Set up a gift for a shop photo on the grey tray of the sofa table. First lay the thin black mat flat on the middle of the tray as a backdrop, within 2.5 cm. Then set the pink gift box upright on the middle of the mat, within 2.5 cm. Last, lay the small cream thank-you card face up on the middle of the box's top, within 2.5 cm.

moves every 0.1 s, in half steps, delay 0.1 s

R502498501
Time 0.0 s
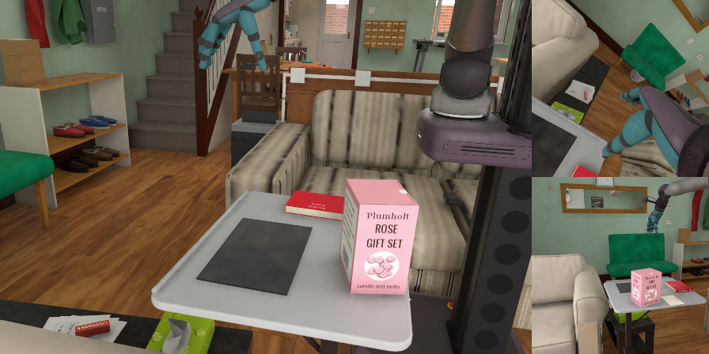C520 R485519458500600500403500523096t515488623i521606624m504606625r487607622l472604602e599459473

hold
Ri501500500r500489501l500498501
Ri502500500m501500500r500458494l502476507
Ri502500500m502500500r502437467l506446496
Rm502500500r503449447l507439468
Rr502477457l505461455
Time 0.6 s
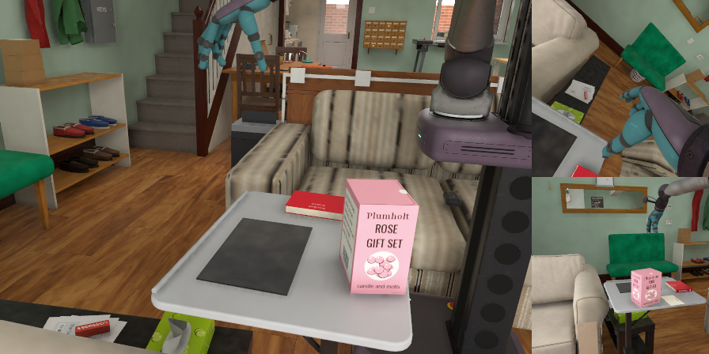C520 R485519458500600500403500523096t515488623i523605624m505606625r488562613l474577609e599459473

Rl501489465
Rr500500496l500500486
Rr500500498l501500497
R503506495500494500500r500500498l501500498
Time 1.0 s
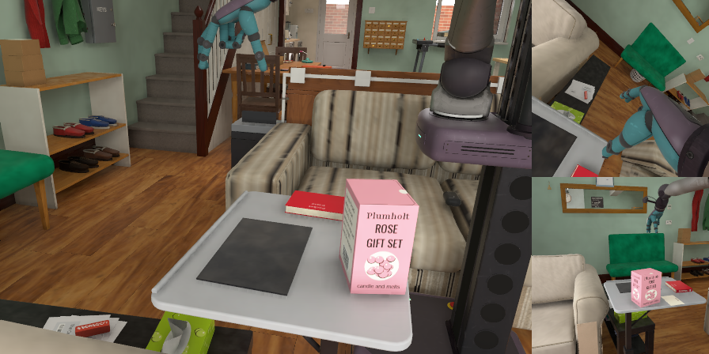C520 R485519458500600500403500523096t515488623i523606624m506606625r490539571l478538563e599459473

R503520487500486500500r500500498
R501538473500474500500r500500498
R500554461501464502500r500500498l500500498
R498564453501458502500
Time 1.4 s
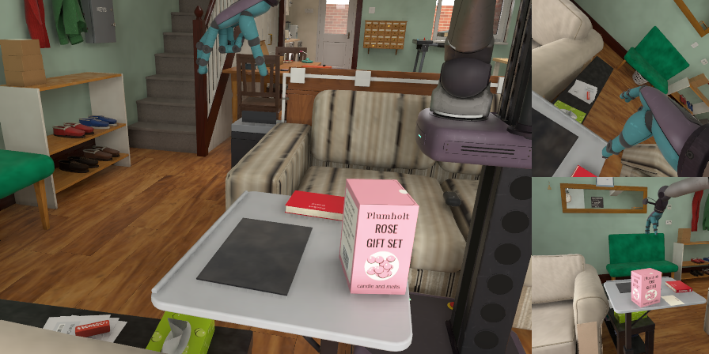C520 R485522456500600500401500516096t515488623i523606624m506606625r490539568l479538562e599459474

R498570449501454502500l500501499
R498570449501454502500r500501499
R498570449501452502500
R500572448501452502500
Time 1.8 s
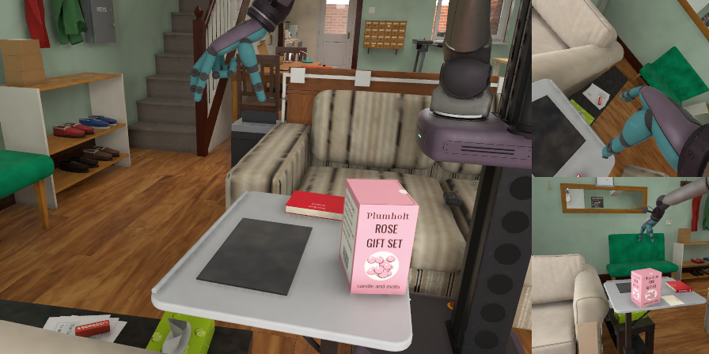C520 R484533447500600501401500490096t515488623i523606624m506606625r490540567l479539560e594459476

R498572447501452502500
R498572447500452500500
R498570447500452500500
R498570449500454500500
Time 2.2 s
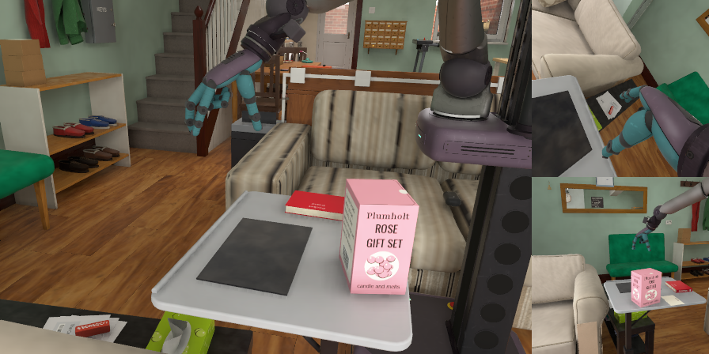C520 R483548437499600502409500459096t515488623i523606624m506606625r490540566l479539560e583463480

R500572448501454502500
R498572447501452502500
R498572447499452502500
R498570447498452501500
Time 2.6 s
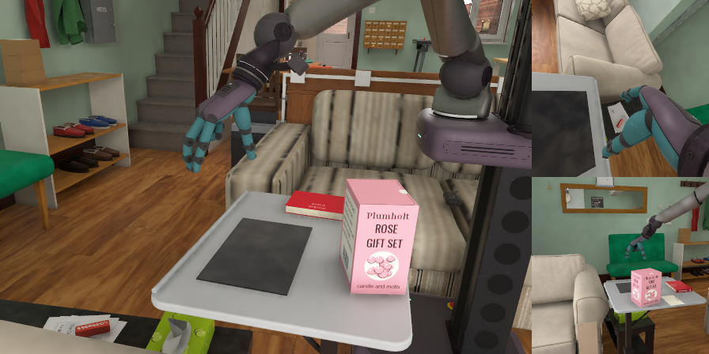C520 R483559429498600503421500438096t515488623i523606624m506606625r490540566l479539560e575467482

R498570449500452500500e432566510
R498570449500452500500e437574503
R498572449501454502500e439582498
R498572449501454502500e443590497
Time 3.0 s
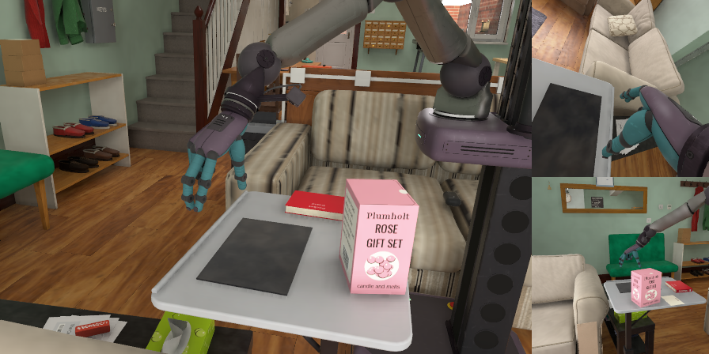C520 R482571419497600503442501418096t515488623i523606624m506606625r490540566l479539560e563478484

R499570451500456500500e448596493
R499560457500460500500
R499546467498468501500
R501528479498480501500
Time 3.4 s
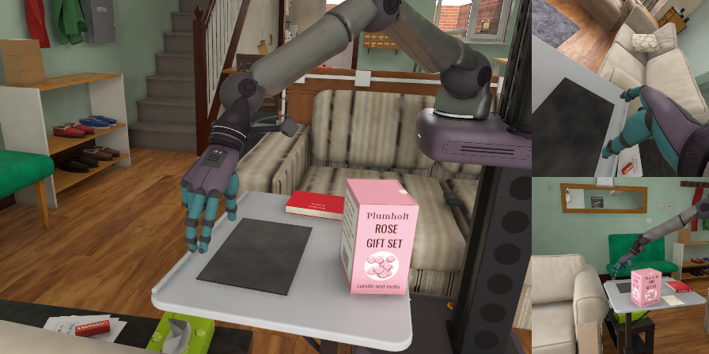C520 R482583410496600503466501406096t515488623i523606624m506606625r490540566l479539560e554493483

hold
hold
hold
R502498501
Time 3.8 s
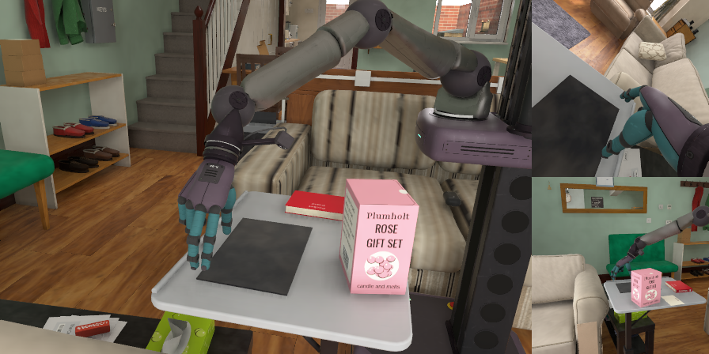C520 R481587408496600502474501403096t515488623i523606624m506606625r490540566l479539560e552499483

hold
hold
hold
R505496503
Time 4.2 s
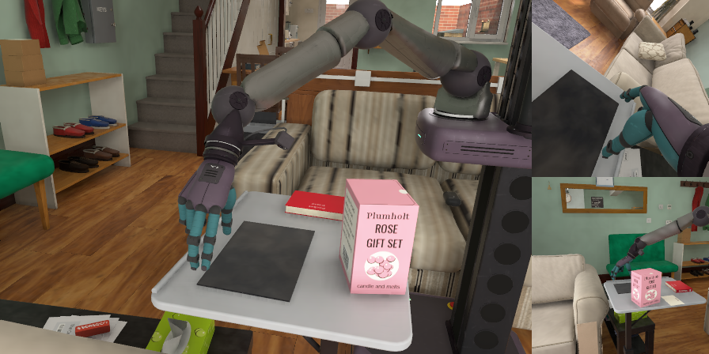C520 R481587407496600502474501403096t515488623i523606624m506606625r490540566l479539560e552499483

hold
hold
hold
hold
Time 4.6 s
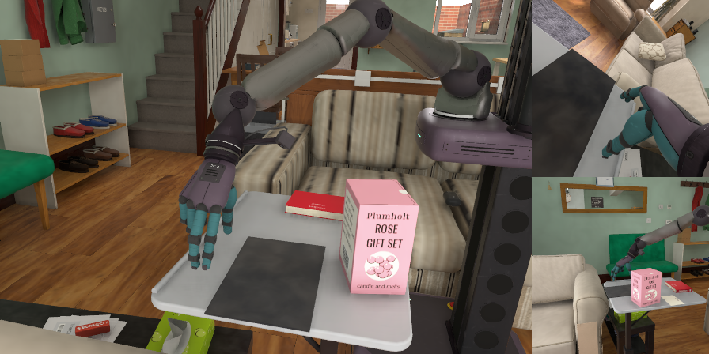C520 R482587408496600502474500403096t515488623i523606624m506606625r490540566l479539560e552499483

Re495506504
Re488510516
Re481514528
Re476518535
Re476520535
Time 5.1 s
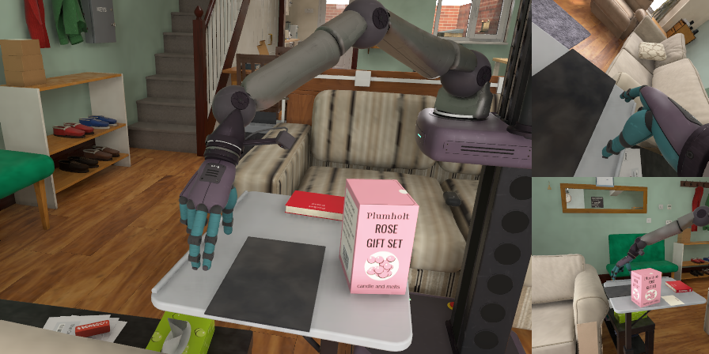C520 R482587408496600502474501403096t515488623i523606624m506606625r490540566l479539560e551499485

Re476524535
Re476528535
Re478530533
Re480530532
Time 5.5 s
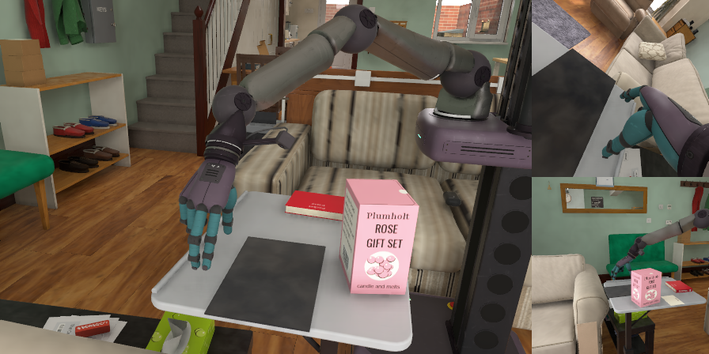C520 R482587408496600502474501403096t515488623i523606624m506606625r490540566l479539560e547503492

R506490500500504500500e486518526
R516478500500510500500
R532462497500520500500
R549446497498530501500
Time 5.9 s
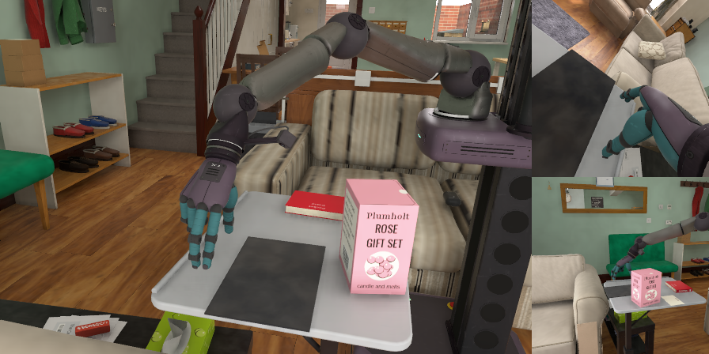C520 R482586408496600502472501404096t515488623i523606624m506606625r490540566l479539560e544505497

R560436498498538501500
R564428499498542501500
R566426501499544498500
R566426499499546498500
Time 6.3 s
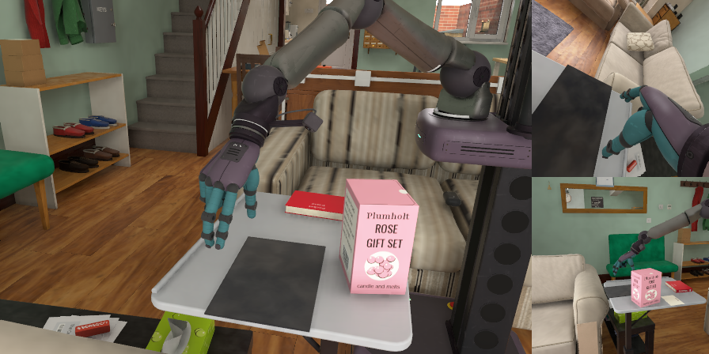C520 R491577407496600502454500411096t515488623i523606624m506606625r490540566l479539560e552487496

R566428499499546498500
R568430498500546500500
R570432498498544501500
R572438499500544500500
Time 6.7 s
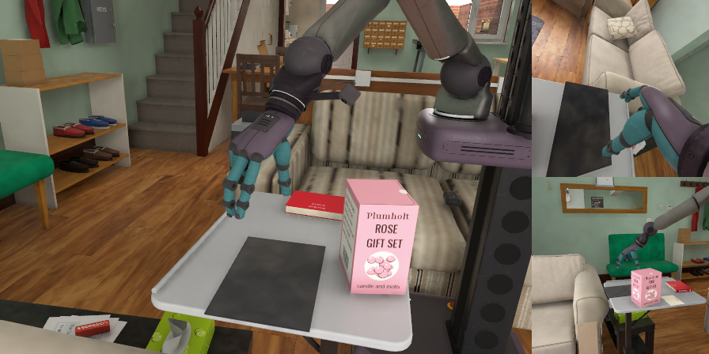C520 R502565407498600502432500427096t515488623i523606624m506606625r490540566l479539560e569469488

R574444498500546500500
R578452497499546498500
R582460496498546499500
R586468497498544501500
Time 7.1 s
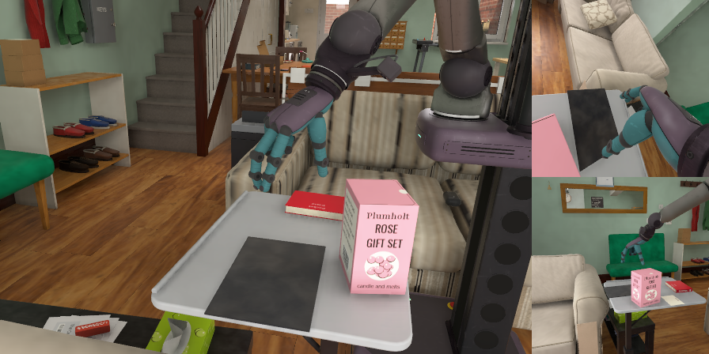C520 R516554406499600501413499451096t515488623i523606624m506606625r490540566l479539560e593458479

R591478498500544500500
R595486497500544500500
R595494497499546498500e569494479
R593498498500544500500e557498482
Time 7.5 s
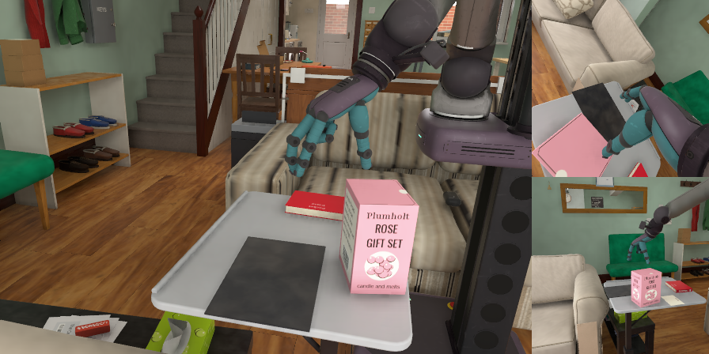C520 R529551405499600500404499472096t515488623i523606624m506606625r490540566l479539560e605456475

R582500498500538500500
R568500498500530500500
R545500498499520498500
R525500499
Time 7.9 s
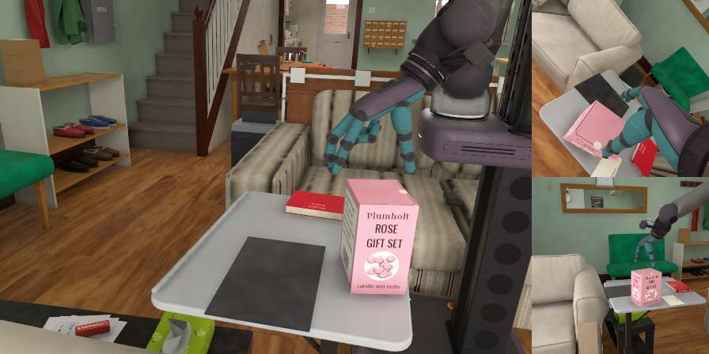C520 R543551405499600500400499495096t515488623i523606624m506606625r490540566l479539560e615455473

R510500499502504499500
hold
hold
hold
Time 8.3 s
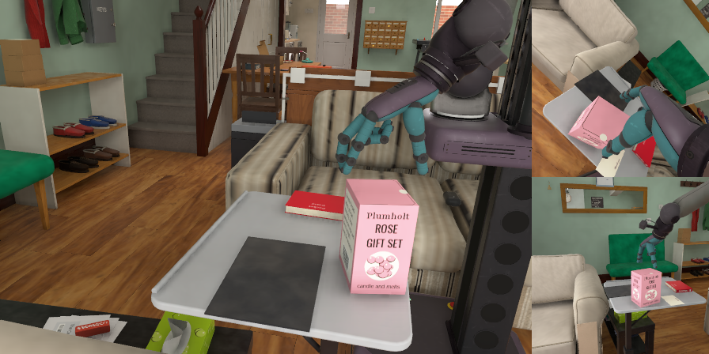C520 R547551404499600500400499500096t515488623i523606624m506606625r490540566l479539560e616455473

hold
hold
R501500504
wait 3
R499516502
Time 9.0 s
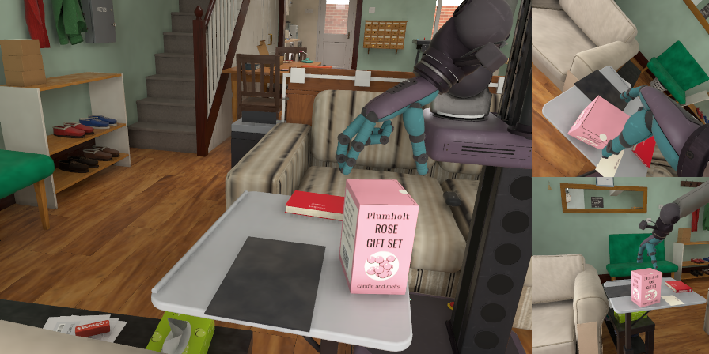C520 R547551405499600500400499500096t515488623i523606624m506606625r490540566l479539560e616455473

R499534502
R499550502
R501554502
R501550502
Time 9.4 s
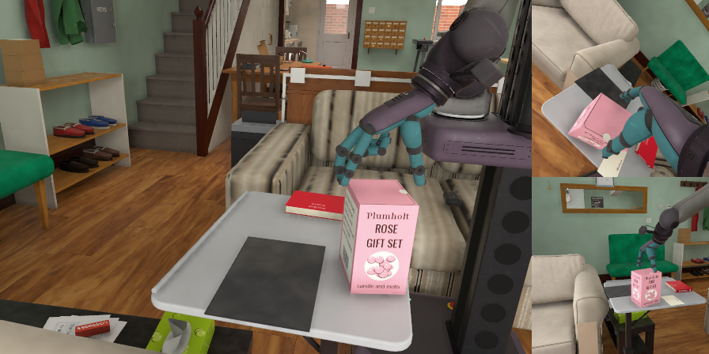C520 R546557405499600500400499500096t515488623i523606624m506606625r490540566l479539560e616457471

R501542504
R501526504
hold
hold
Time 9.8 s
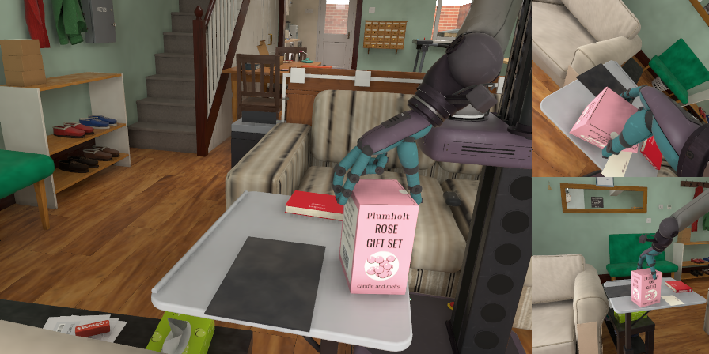C520 R546563405499600500400499500096t515488623i523606624m506606625r490540566l479539560e616460467

hold
Rt500505501i500493501m500494500
Rt500512501i500485501m500488500
Rt500512501i501486501m500488500
Rt500513500m500488500
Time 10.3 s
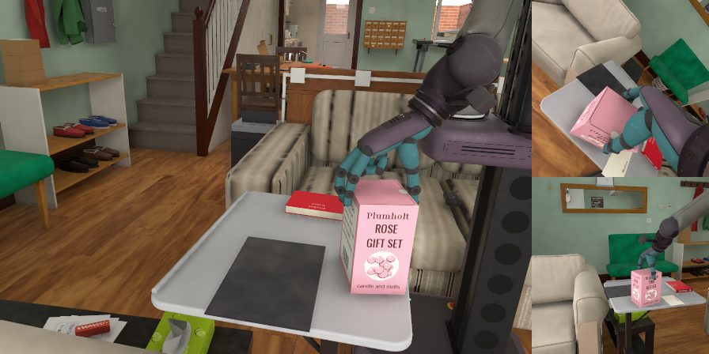C520 R546564405499600500400499500086t515496624i523595625m506598625r490540566l479539560e616460467

Rt500501500i500501500
Rt500511502i499495501m500497500r500500499l500500499
Rt501521501i499489501m500492500r500500497l500500497
Rt501531500i499485501m500489499l501500497
R500496500m500488499r500500497
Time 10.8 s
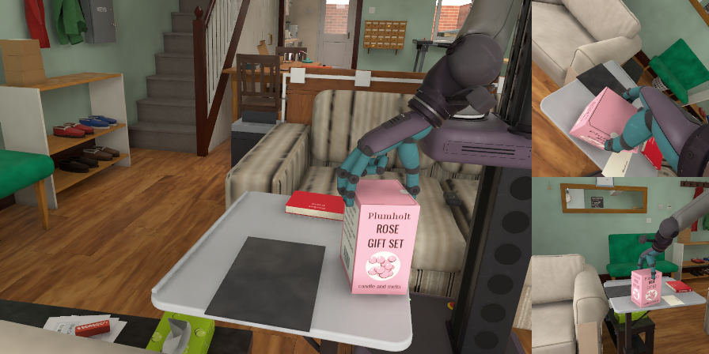C520 R546564405499600500400499500080t515499624i524594626m506594625r490540564l478539558e616460467

R501482502i499485500m500487499r500500497l501501498
R503466503500502500500t501528499l501500498
R511454511498512501500r500500497l500500498
R521456517498520501500t502528499r500500497l500500498
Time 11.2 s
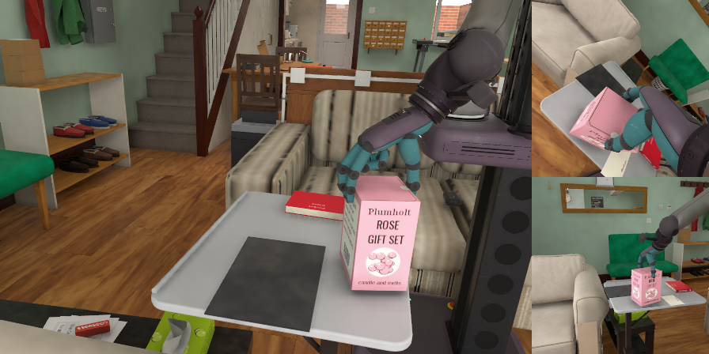C520 R546561405499600500400499500080t515500625i524594625m506594625r490540561l479540555e616459468

R525474522500528500500
R522492519500528500500r500501497l500501498
R514506515500524500500
R508512508500518500500
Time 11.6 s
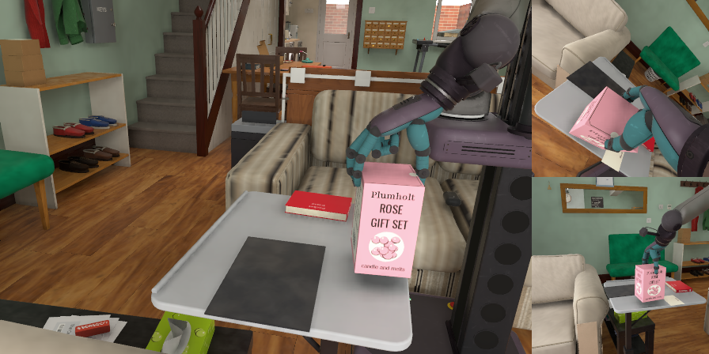C520 R550557408499600500401499515080t515500624i524594625m506594625r490540558l479540553e619457470

R504506505500512500500r500501499l500501498
hold
hold
Rr499501499
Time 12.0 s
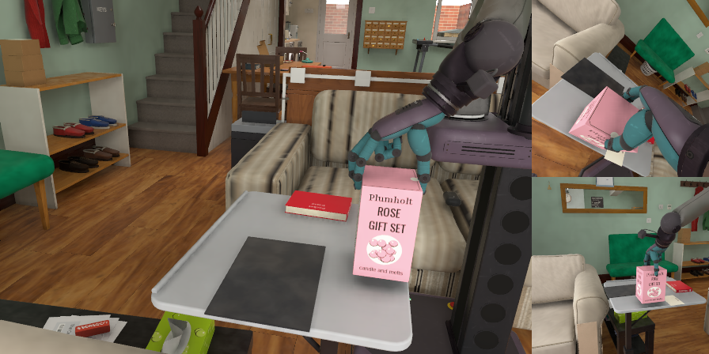C520 R551559409499600500402499522080t516500624i524594625m506594625r490541557l478542551e619459468

hold
R501500502
R501508502
R501518504
R501522504
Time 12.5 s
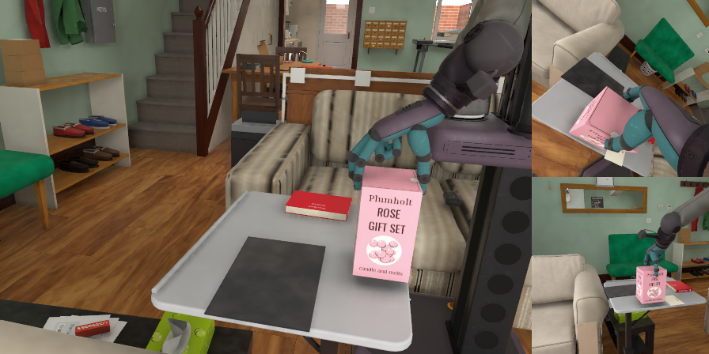C520 R551559409499600500402499522080t516500624i524594625m506594625r490542556l478542551e619459467

R501520502
hold
R501504502
hold
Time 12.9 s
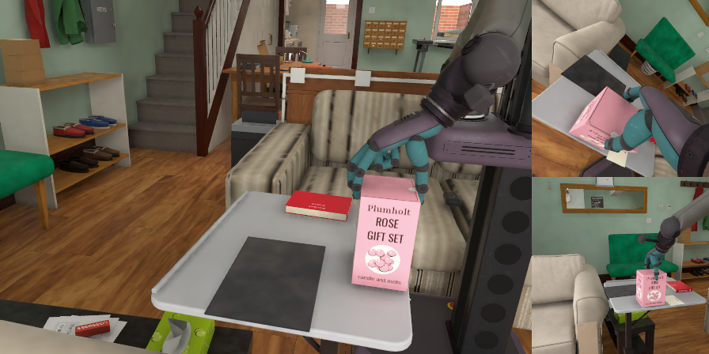C520 R551563409499600500402499522080t516500624i524594625m506594625r490542556l478542551e619460465

hold
R502500501t500521501i499488501m500490500r500501500
Rt500507501i500496501m500497500
Rt500499500i500501500m500501500r500499500
Rt500497500i500503500m500503500r500499500
Rt500495500i500505500m500505500
Rt500489498i500509499m500512500r500500503l500499504
Rt500492499i500506500m500509500r500499504l500499503
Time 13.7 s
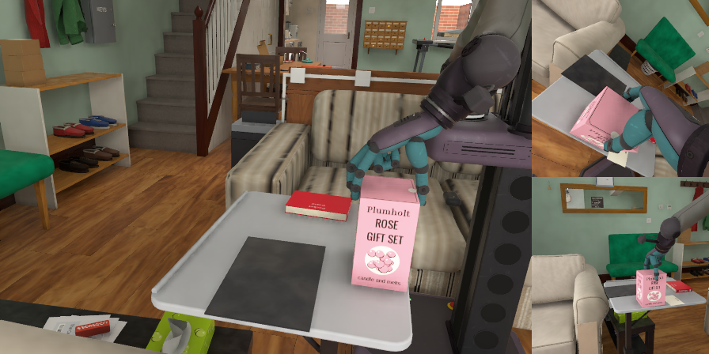C520 R551564409499600500402499522087t516496624i524598625m506598625r490542556l478542551e619460465

Ri500505499r500499507l501498505
Rl500500503
Rr500500504l500501503
Rr500500502l500500502
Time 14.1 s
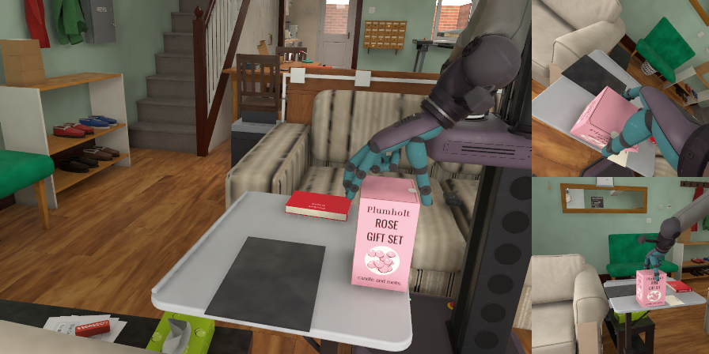C520 R551564409499600500402499522096t516488623i524606624m506606625r490540563l478540556e619461465

Rt499500500r500500502
hold
Rl501500501
R501496502
R501484502
R501470502l500499501
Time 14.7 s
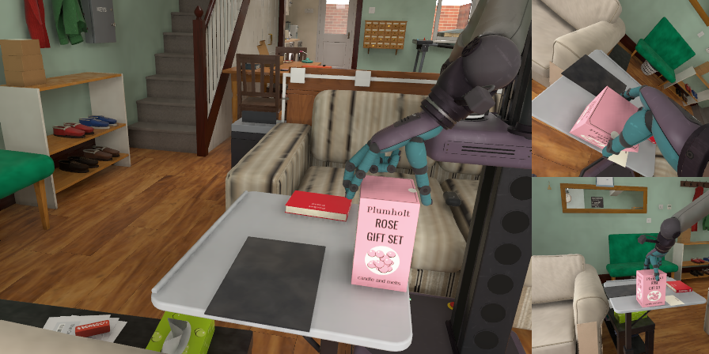C520 R551564409499600500402499522096t515488623i524606624m506606625r490541566l479540558e619460465

R501454502
R501446504
R501448502
R501458502
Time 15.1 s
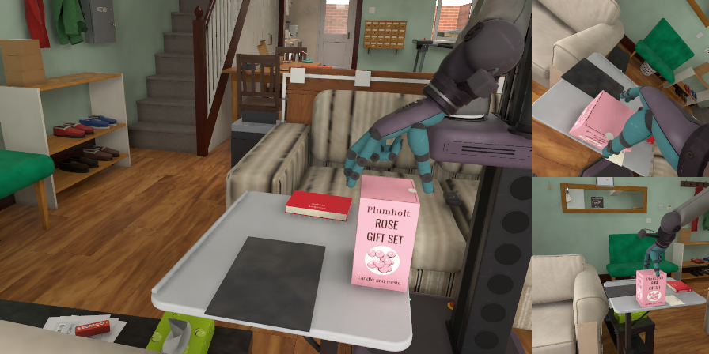C520 R551557409499600500402499522096t515488623i524606624m506606625r490540566l478539559e620458468

R501474502
hold
R501496502
hold
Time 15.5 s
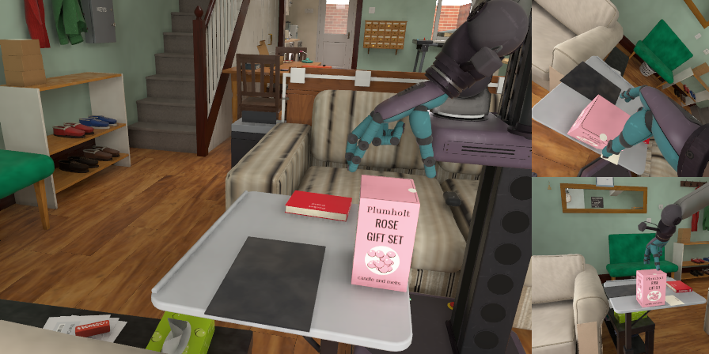C520 R551552409499600500402499522096t515488623i524606624m506606625r490540566l478539559e620456471

hold
R498488501500492500500
R491478498500482500500
R476472496502472499500
R459476493502464499500
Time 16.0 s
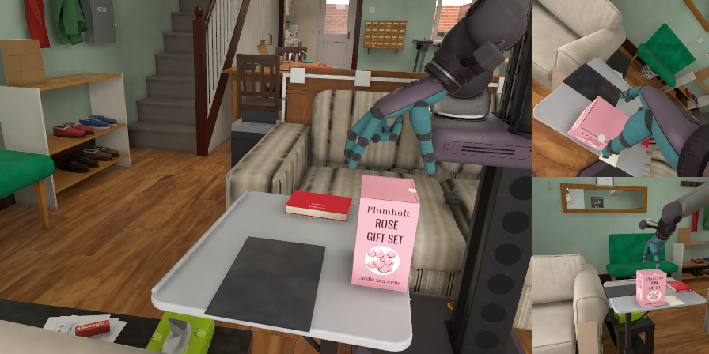C520 R550550408499600500401499516096t515488623i524606624m506606625r490540566l478539559e619455472

R445482488502458499500
R436488484502456499500
R429494484502456499500
R427500485500456500500
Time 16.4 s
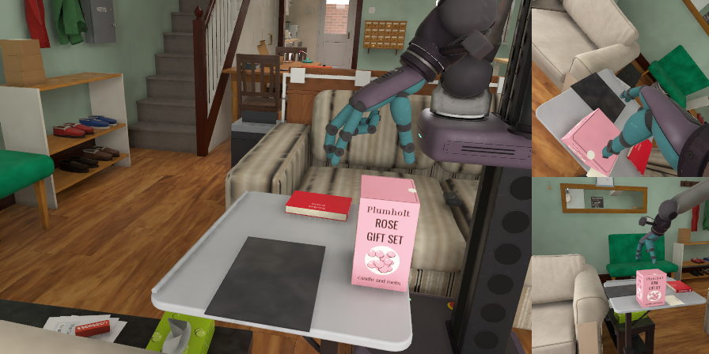C520 R541547406500600502400500492096t515488623i524606624m506606625r490540566l478539559e614454475

R429508484500454500500
R434516485500454500500
R438526486502454499500
R441532487500456500500
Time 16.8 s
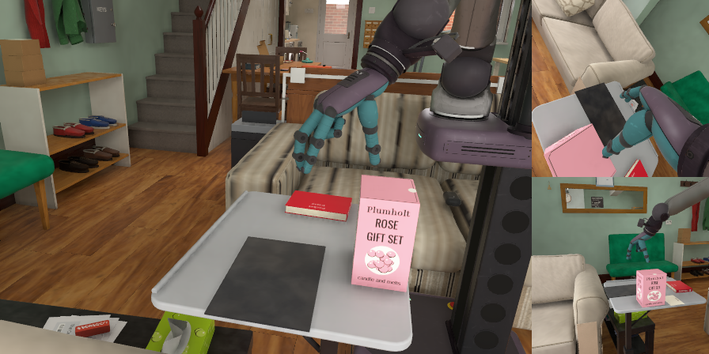C520 R527550403500600503407501463096t515488623i524606624m506606625r490540566l478539559e601457476

R442538487500456500500
R445542488500456500500
R449548489500456500500
R451552488500456500500
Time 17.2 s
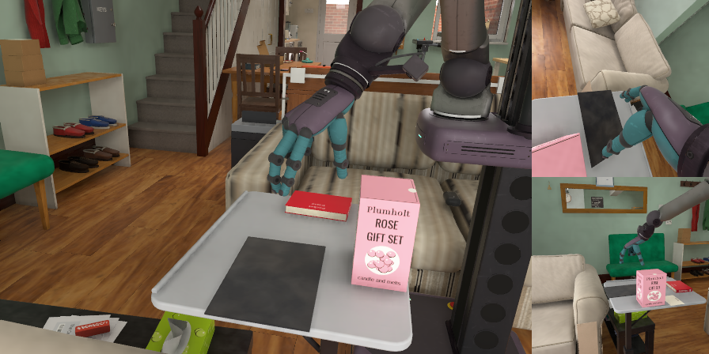C520 R518556400499600504418502442096t515488623i524606624m506606625r490540566l478539559e590460478

R454558490500454500500
R454560490502454499500
R456560489500454500500
R456560489500456500500
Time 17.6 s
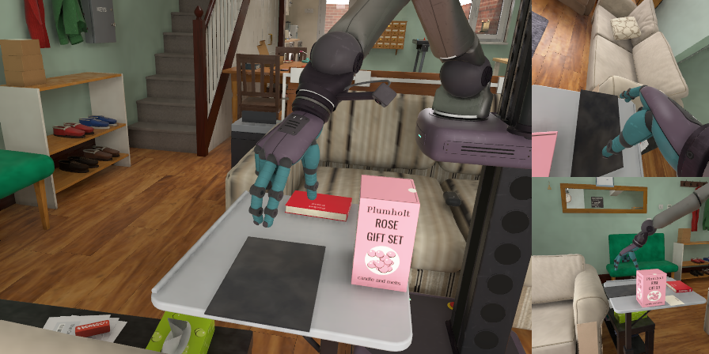C520 R510566398498600505437503423096t515488623i524606624m506607625r490540566l478539559e574469482

R458562491500456500500
R456562491502456499500
R458560491502456499500
R461556492500460500500
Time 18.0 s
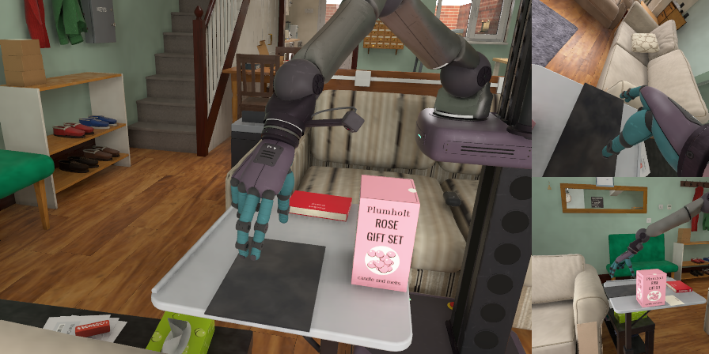C520 R501578396497600506462504408096t515488623i524606624m506607625r490540566l478539559e555488487

R467546494500466500500
R476534496500476500500
R487518497500486500500
hold
